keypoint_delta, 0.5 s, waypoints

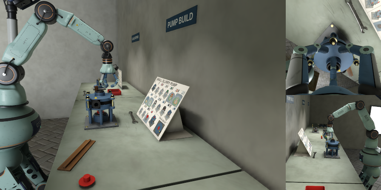R -217 200 1120, 1 100 1, 51 0 -86, 28, tips 0 -22 132, 19 11 132, -19 11 132. Base. Camera 1258, 0 22 98, 100 -1 0

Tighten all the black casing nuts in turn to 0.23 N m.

R433493379494499489504499507t500500500i500500500m500500500 B500500500
